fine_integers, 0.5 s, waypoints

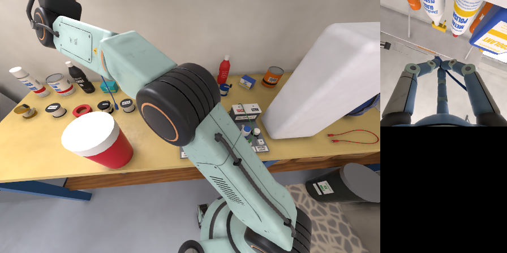R 554 415 720, 57 -22 79, -5 95 30, 6, tips 0 -17 148, 7 -1 143, -9 0 143. Base. Head -5 55. Camera 41 204 639, 57 -5 -82, -9 -100 0
55446,41539,72010,2778,5903,1395,616,0,-1707,14753,700,-72,14319,-912,37,14304,0,0,0,-856,9584

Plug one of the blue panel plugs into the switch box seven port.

55385,41472,72010,2782,5904,1396,304,0,-1655,14744,-582,-341,13572,500,-194,13518,2,31,0,-865,9581
